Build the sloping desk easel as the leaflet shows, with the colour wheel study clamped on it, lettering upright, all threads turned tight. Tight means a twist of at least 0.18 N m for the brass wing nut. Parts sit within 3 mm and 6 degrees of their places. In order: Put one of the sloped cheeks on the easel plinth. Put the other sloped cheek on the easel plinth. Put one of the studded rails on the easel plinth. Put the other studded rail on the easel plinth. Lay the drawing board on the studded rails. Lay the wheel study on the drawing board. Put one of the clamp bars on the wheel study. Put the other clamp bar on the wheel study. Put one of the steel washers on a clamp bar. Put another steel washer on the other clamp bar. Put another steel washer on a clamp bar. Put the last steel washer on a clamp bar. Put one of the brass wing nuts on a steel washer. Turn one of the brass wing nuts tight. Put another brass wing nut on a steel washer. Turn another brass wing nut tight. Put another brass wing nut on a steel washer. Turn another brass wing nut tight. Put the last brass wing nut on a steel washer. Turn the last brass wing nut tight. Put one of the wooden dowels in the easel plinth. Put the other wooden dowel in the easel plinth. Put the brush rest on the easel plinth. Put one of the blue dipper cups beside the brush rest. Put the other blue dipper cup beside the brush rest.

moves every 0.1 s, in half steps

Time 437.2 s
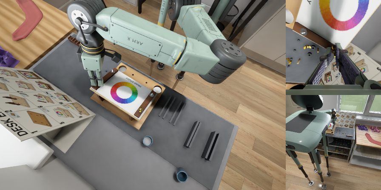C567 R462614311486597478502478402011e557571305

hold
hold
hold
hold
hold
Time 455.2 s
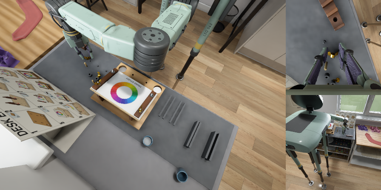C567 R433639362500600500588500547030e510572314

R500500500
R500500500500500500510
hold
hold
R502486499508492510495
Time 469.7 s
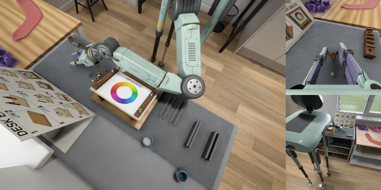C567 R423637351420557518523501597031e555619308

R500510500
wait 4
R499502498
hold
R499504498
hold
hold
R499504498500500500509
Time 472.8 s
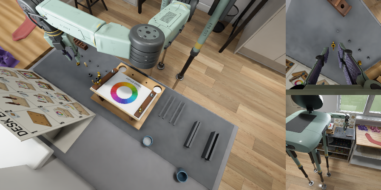C567 R423631351500600500599500512026e506572316

hold
hold
hold
hold
R498518501
R498536501
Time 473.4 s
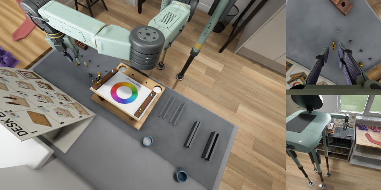C567 R423633351500600500599500513026e506573316

R498544501
R500536500
R500522500
hold
hold
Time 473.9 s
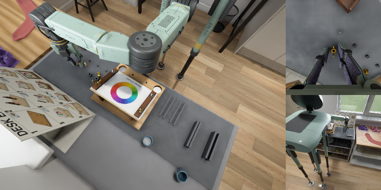C567 R423641351500600500599500513026e506576315

hold
hold
hold
R500498500
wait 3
R500500500500500500474
hold
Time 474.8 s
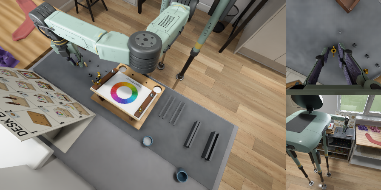C567 R423641351500600500599500513025e506576315

hold
hold
hold
hold
hold
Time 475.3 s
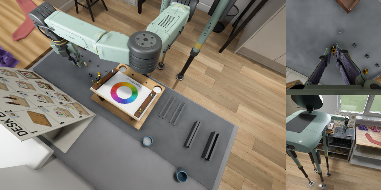C567 R423641351500600500599500513012e506576315

hold
R500488500500498500500
R500468500500494500500
R500440500498482501500
R500412500496464501500
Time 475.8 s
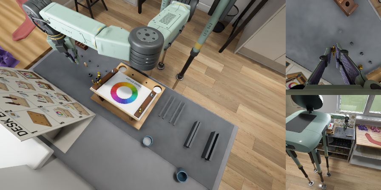C567 R423632351499600499598501522011e506573316

R504392499496446501500
R513380494497430503500
R540392480496414506500
R575426465496406508500e580460480
R602458451497400509500e606486465
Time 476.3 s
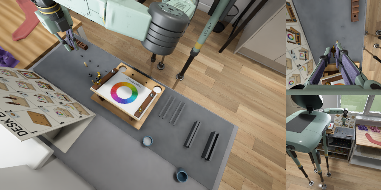C567 R433607346496600494559507580011e516556316

R613482446499396509500e621488466
R613492448499394511500e621502470
R608496451500396513500e620506479
R608498449502396512500
R607498448503398514500e625496503
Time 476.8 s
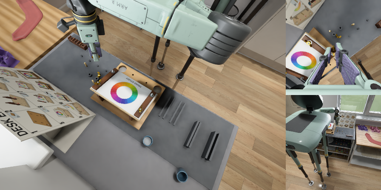C567 R462604333492599488468509594011e548555310

R609498449503396516500e626518504
R611498448504394518500e630518516
R613496446504396518500e635506533
R616494444504398518500e638502549
R619496446504404520500
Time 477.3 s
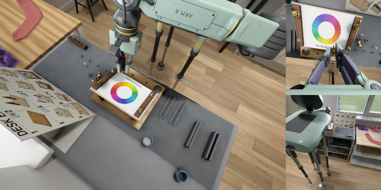C567 R492603319489598482405494530011e583558316

R623496444504408520500
R613498448506422517500
R607500448505432515500
R581510458504452511500
R545526470502470506500
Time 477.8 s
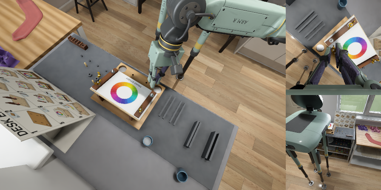C567 R518604307486597479406480471011e613564335

R512530485501486502500
R500518494
hold
hold
R500500500
R499508498
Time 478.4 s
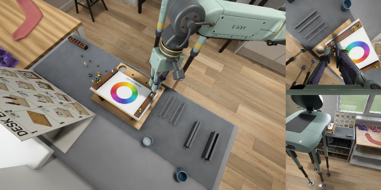C567 R519607305486597478408480468011e614565336

R498524494
R495536491
R495538491
R497530492
R499520496
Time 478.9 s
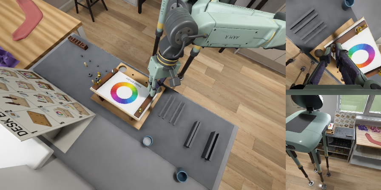C567 R518615303487597478408480468011e614568335

R497514499e501512496
R497512497e498510494
R499512496e501510496
R499514496
R499512498
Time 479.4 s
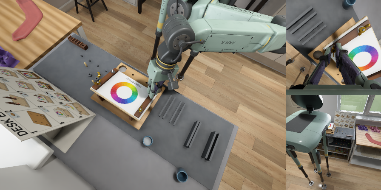C567 R517619302486597478408480468011e614571334

R499508498
hold
hold
R499504498494546489500
R499504498487592479500
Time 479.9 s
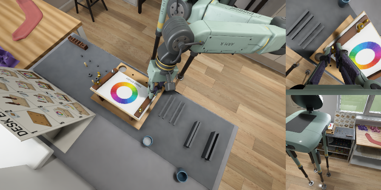C567 R517619302486597478402483489011e614572333

R499504498483612474500
R499504498483614474500
R499504498485616473500
R497504499484618472500
R497504499485616473500
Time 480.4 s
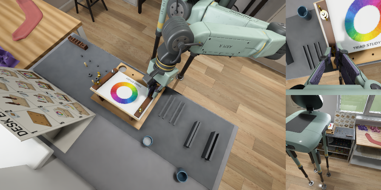C567 R517619302486597478439510579011e613576332

R498504501485616473500e497520492
R498504501483618474500
R498504501483616474500
R498502501484616472500
R498502501484614472500
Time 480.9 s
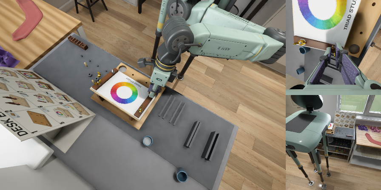C567 R517619302486596478539526588011e613580330

R498502501485614473500
R498502501485618473500
R498502501485616473500e496516493
R498502501483616474500
R500502500483614474500
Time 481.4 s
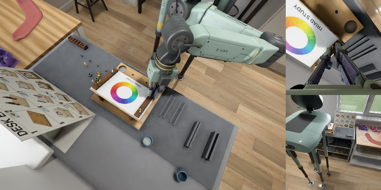C567 R517619302486596478599516505011e612583329

R500502500485614473500
R500502500484614472500
R500502500482616472500
R500502500483616474500
R500502500485606475500e499514496
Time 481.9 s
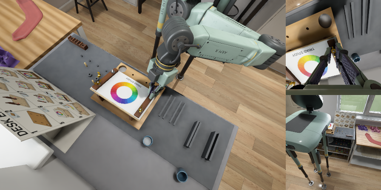C567 R517619302486597478555489417011e611585328

R500502500491568484500
R500502500496528493500
hold
hold
R500502500500498500526
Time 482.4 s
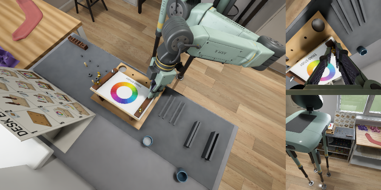C567 R517619302486597478535484408011e611587328

hold
hold
hold
hold
hold
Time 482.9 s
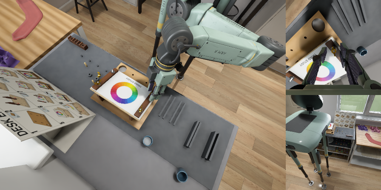C567 R517619302486597478536484408037e611587328

R500500500501492502500
R500500500508456510500
R499500498513416519500
R499500498515392525500
R500500500515390525500
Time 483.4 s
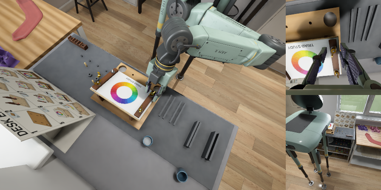C567 R517619302486596478583499445037e611585328

R500500500517388526500
R500500500517388526500e498494501
R500500500517390526500
R500500500515390525500
R499500498515388525500
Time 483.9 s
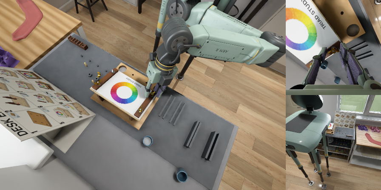C567 R517619302487597478588522541037e612583329

R500500500515388527500
R502500499517390526500
R502500499517386526500
R500500500515388525500e501490502
R500500500515390525500
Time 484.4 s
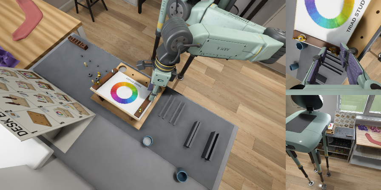C567 R517619302487597478506523597037e612579330

R502500499515390527500
R502500499515390527500
R501500502517390526500
R501500502516388524500
R500500500516390524500
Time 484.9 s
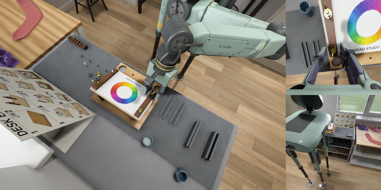C567 R517619302487597478418502557037e613576332

R500500500515388527500
R500500500515388527500e502490506
R501500502515390525500
R498500501516390524500
R500500500517390526500
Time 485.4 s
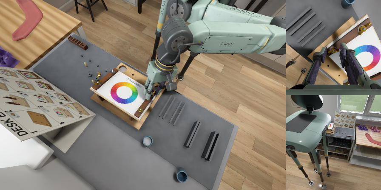C567 R517619302487597478411479460037e613571333

R500500500515388527500
R501500502515390525500
R498500501516390524500
R498500501515398525500e499488504
R500500500509434516500
